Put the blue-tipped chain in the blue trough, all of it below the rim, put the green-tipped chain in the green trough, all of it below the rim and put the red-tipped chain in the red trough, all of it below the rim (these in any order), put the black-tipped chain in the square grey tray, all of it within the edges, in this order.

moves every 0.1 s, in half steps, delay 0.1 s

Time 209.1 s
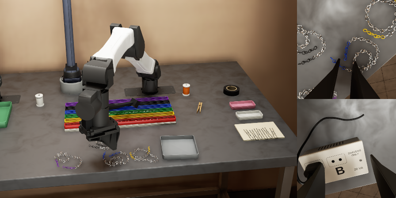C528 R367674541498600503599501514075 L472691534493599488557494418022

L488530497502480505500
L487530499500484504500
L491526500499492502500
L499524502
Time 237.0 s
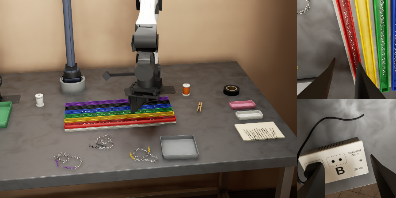C528 R367674541498600503599501514075 L485682571501600491527509596035

L401508413503508503500
L402516416505504504500
L407526420
L420536433505500502500
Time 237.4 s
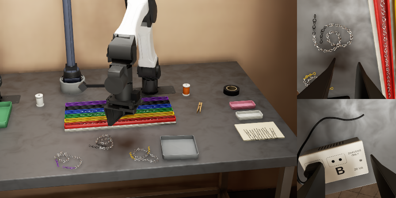C528 R367674541498600503599501514075 L464686552498600491529509595035

L436542447
L459536468504500502500
L478526486
L491514496
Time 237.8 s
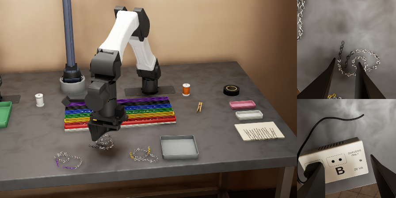C528 R367674541498600503599501514075 L458691546497600492529508595035

hold
L497504501
hold
L495504502502500501485
L491508500
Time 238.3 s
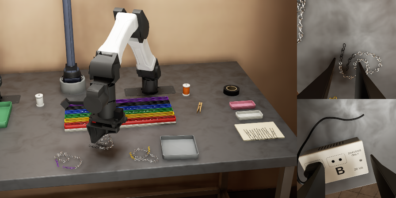C528 R367674541498600503599501514075 L457692546497600492529508595021

L487514499502502501500
L479518497
L476520496500504500500
L480520495
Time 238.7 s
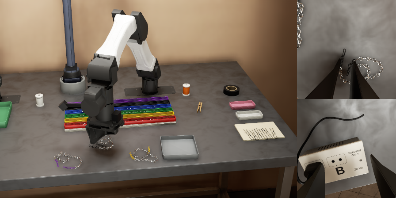C528 R367674541498600503599501514075 L455694546497600493531507595020

L487522494
L495522496
L499522497
L499522502
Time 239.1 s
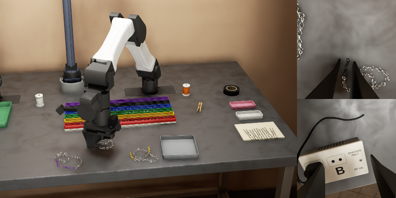C528 R367674541498600503599501514075 L454698545496600492531508595020

L497520503
L498520504502500501480
hold
hold
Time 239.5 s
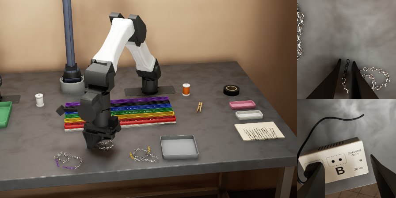C528 R367674541498600503599501514075 L453698545496600492531509595004

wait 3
L499514502
L497504501500500500500
L497480501499500502500
L495452502498500505500
L489414500495498511500
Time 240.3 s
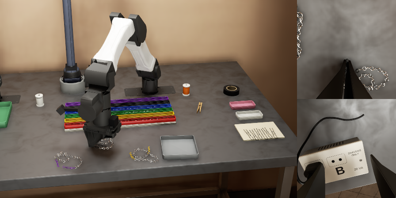C528 R367674541498600503599501514075 L454695546495600493531508595004

L484384497492494518500
L484368497491492525500
L489366500492490527500
L496368500495488526500
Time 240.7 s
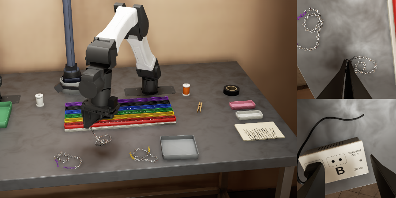C528 R367674541498600503599501514075 L451673545482598488526516595004

L497370501495488526500
L497368501491488529500
L497366503486490531500
L496362505479492532500
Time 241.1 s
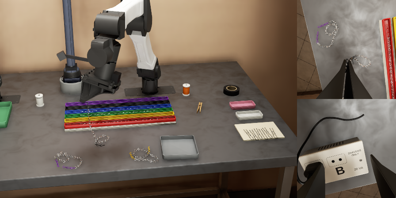C528 R367674541498600503599501514075 L450650545466592481515525596004

L498360505474494532500
L498358504469496534500
L501356498465496534500
L510362498461496533500
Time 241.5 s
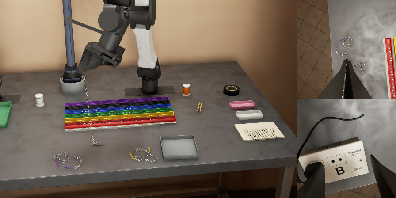C528 R367674541498600503599501514075 L450624545449578464504544590004

L521370498462494531500
L538390499469492525500
L554418498477488518500
L575450494489480510500
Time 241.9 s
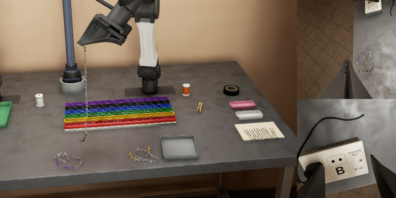C528 R367674541498600503599501514075 L458603545440559446490562578004

L594472492498474505500
L612486489504468502500
L625496491506464501500
L638496492505460502500
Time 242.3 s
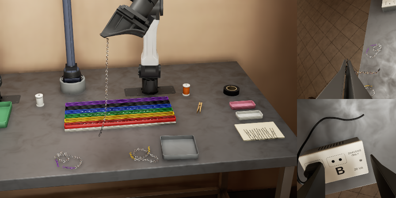C528 R367674541498600503599501514075 L480601542452560436474560576004

L643494494504458502500
L638492496501458503500
L626490498499462502500
L612490500497468501500
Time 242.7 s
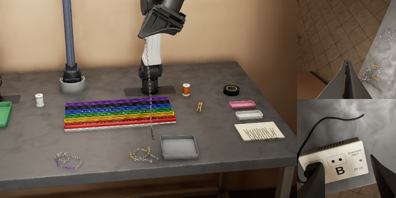C528 R367674541498600503599501514075 L506601541469560427455559567004

L598492501496472500500
L582494498496476500500
L565500497496480498500
L549502498498486499500
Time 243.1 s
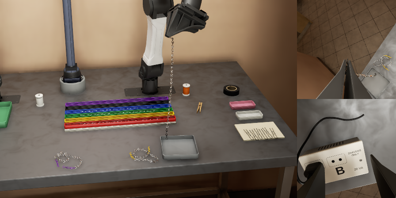C528 R367674541498600503599501514075 L519600540479559422447560560004

L537506497500490500500
L523504497
hold
L506504496502498501500
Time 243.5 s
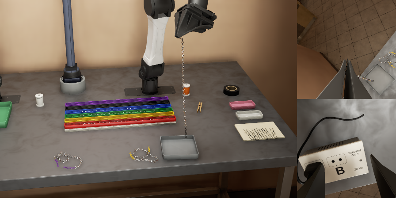C528 R367674541498600503599501514075 L524601540483559421445561557004

hold
L505502498
hold
hold
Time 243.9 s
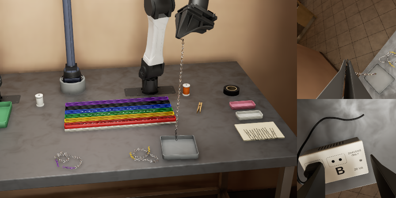C528 R367674541498600503599501514075 L524601540483559421445560558004

hold
hold
hold
hold
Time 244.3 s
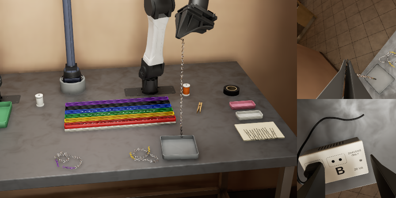C528 R367674541498600503599501514075 L524601540483559421445560558004

hold
hold
hold
hold
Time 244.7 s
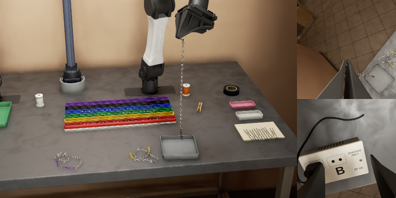C528 R367674541498600503599501514075 L524601540483559421445560558004

hold
hold
hold
hold
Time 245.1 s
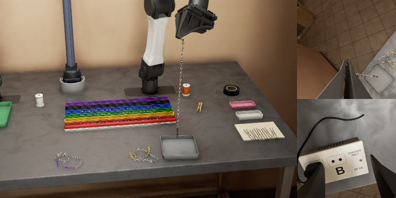C528 R367674541498600503599501514075 L524601540483559421445560558004

hold
hold
hold
hold
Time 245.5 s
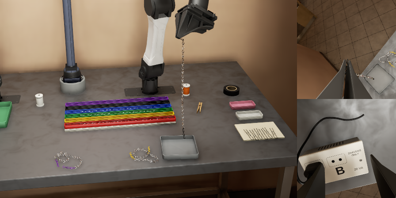C528 R367674541498600503599501514075 L524601540483559421445560558004

hold
hold
hold
hold
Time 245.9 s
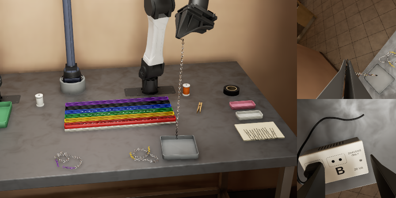C528 R367674541498600503599501514075 L524601540483559421445560558004

hold
hold
hold
hold
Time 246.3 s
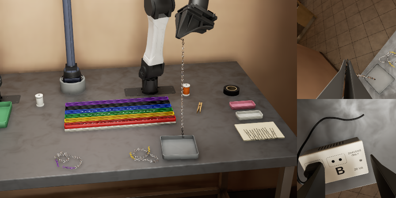C528 R367674541498600503599501514075 L524601540483559421445560558004

hold
hold
hold
hold
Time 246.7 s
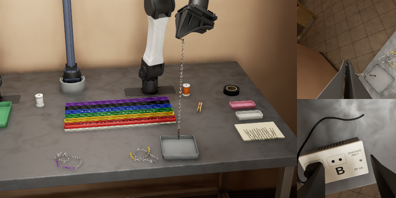C528 R367674541498600503599501514075 L524601540483559421445560558004

hold
hold
hold
hold
